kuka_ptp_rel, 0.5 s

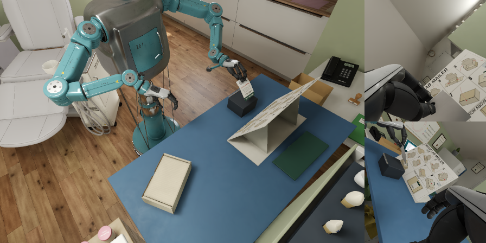R joints 57 64 -69 131 36 -52 48, 438 -180 182, 20 11 -97, 86 46 22, 58, tips 15 10 124, 21 83 126, 5 83 125. L joints 66 48 -97 97 -48 -49 124, 613 194 187, 80 -17 -57, -56 12 -82, 0, tips 15 -40 124, 21 -50 125, 3 -51 125. Torso joints 420. Base. Camera 972 -617 898, -45 44 -77, 75 66 -6

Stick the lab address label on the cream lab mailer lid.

R: PTP_REL {A1 -0.04, A2 0.17, A3 0.00, A4 -0.09, A5 0.10, A6 0.27, A7 -0.09}
R: GRIP(57.7)
L: PTP_REL {A1 0.04, A2 -0.13, A3 -0.02, A4 -0.02, A5 0.14, A6 -0.05, A7 -0.17}
SET_base({forward 2.4, left -37.8, turn_left -0.61})
